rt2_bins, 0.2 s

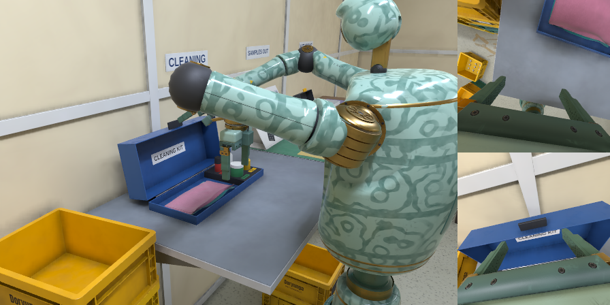R 694 -94 281, 84 1 -54, 1 -100 1, 110. L 376 118 212, 2 -1 -100, 7 -100 2, 110. Base. Camera -111 943 587, 50 -80 -32, -85 -53 0

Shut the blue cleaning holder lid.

0 128 128 128 128 128 128 0 124 129 132 130 130 120 0 128 128 128
